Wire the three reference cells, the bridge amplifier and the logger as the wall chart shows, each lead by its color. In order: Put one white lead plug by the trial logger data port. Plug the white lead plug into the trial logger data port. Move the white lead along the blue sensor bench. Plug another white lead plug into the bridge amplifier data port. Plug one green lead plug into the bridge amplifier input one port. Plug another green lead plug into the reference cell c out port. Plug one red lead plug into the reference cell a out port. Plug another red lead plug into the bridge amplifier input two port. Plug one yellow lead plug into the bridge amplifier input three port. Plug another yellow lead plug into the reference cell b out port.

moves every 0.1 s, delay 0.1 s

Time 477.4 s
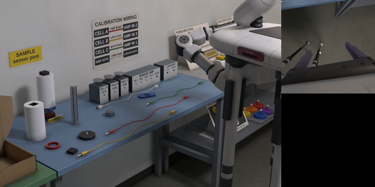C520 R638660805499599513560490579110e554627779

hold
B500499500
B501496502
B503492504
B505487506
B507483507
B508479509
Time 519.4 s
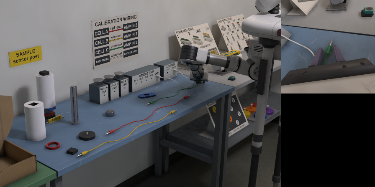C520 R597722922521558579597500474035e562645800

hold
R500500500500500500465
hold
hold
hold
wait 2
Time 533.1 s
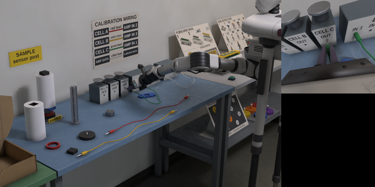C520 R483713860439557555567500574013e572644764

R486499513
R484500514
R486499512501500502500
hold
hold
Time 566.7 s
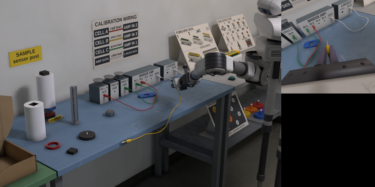C520 R548704851462546580590500543013e583633722

R482501550497486499500e464508558
R475503547496485498500e469512557
R470505544494485496500e474513557
R468506542494486495500e481506558
R469508537495489496500e488501554
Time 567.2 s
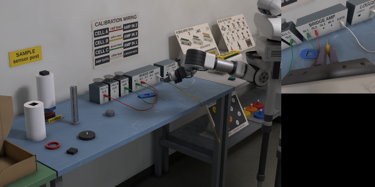C520 R536705877445553564576500565013e565637753

R471509532496491497500e493501547
R474511527497494498500e494508537
R477513523499497499500e495512528
R481512517500499500500e496512519
R486509511e497511512
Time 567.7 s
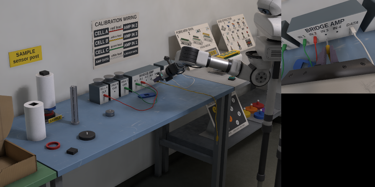C520 R522711892440559554568500574013e560640776

R493504505500500500500
hold
R500500500
hold
hold
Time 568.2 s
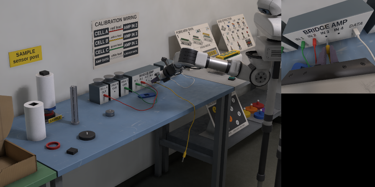C520 R519713894440559554567501574013e559643779

hold
hold
hold
hold
hold
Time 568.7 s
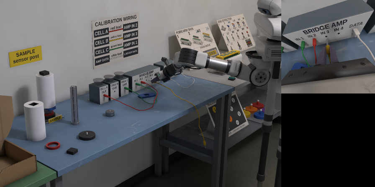C520 R519713894440559554567501574013e559643779

hold
hold
hold
hold
R497501503
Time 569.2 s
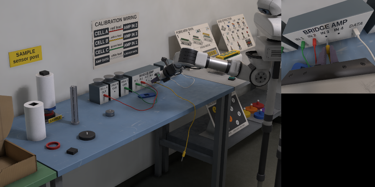C520 R519713894440559554567501574013e559643779

R495501505
R495501505
R495500504
R496500503
R496500503
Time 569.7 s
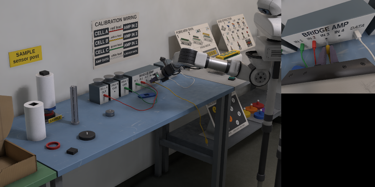C520 R517713896440559554567501574013e559644781

R497500503
R497500503
hold
R499500501
hold
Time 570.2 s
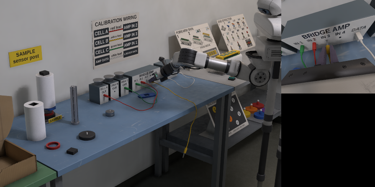C520 R515713898440559554567501574013e559644782

hold
hold
R495500505
R489500511
R486500513
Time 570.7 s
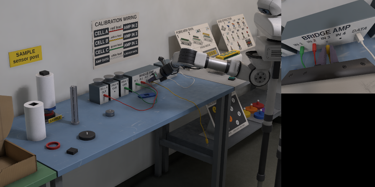C520 R514713899440559554567501574013e559644783

R486500513
R489500511
R494500506
R495500505
hold
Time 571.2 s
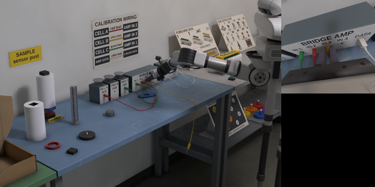C520 R511713902441560553567501574013e559645787

hold
hold
hold
hold
hold
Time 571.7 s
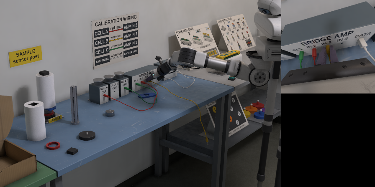C520 R511713902441560553567501574013e559645787

R498500503
R500500501
R501500500
hold
hold
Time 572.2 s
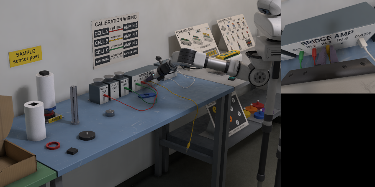C520 R511713902440559554567501574013e559645787

hold
R501500501500500500511
hold
hold
R501500500
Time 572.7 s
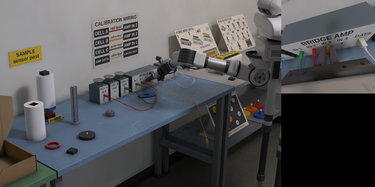C520 R511713902440559554567501574013e559645787

hold
hold
hold
hold
hold
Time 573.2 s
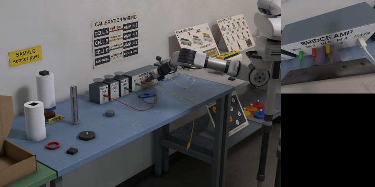C520 R511713902440559554567501574024e559645787

hold
hold
hold
hold
hold
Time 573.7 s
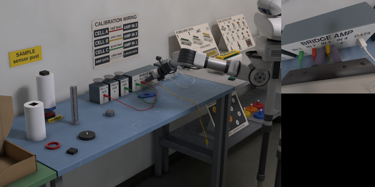C520 R511713902440559554567501574024e559645787

hold
hold
hold
hold
hold
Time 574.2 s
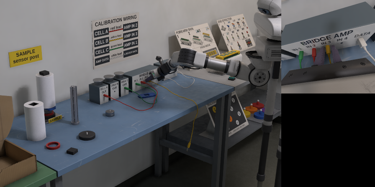C520 R511713902440559554567501574024e559645787

hold
hold
hold
hold
hold
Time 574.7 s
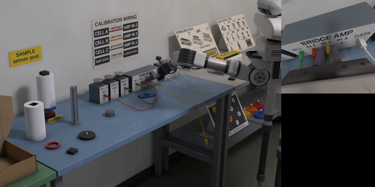C520 R511713902440559554567501574024e559645787

hold
hold
hold
hold
hold
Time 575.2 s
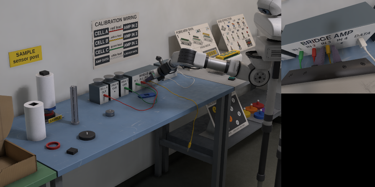C520 R511713902440559554567501574024e559645787

hold
hold
hold
hold
hold
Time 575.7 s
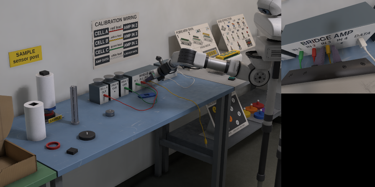C520 R511713902440559554567501574024e559645787

hold
hold
hold
hold
hold
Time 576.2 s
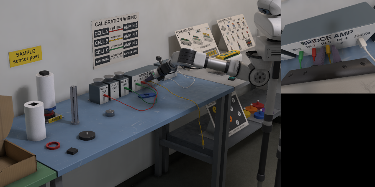C520 R511713902440559554567501574024e559645787

hold
hold
hold
hold
hold
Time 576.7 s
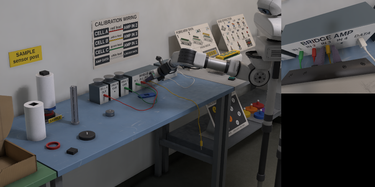C520 R511713902440559554567501574024e559645787

hold
hold
hold
hold
hold
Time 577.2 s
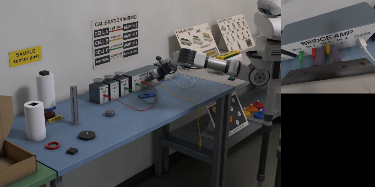C520 R511713902440559554567501574024e559645787

hold
hold
hold
hold
hold
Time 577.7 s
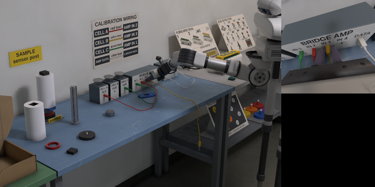C520 R511713902440559554567501574024e559645787

hold
hold
hold
hold
hold
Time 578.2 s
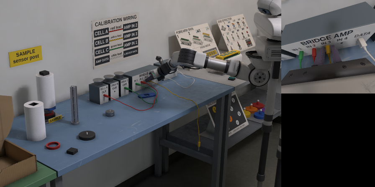C520 R511713902440559554567501574024e559645787

hold
hold
hold
R505491495500499500500
R510482490500498499500
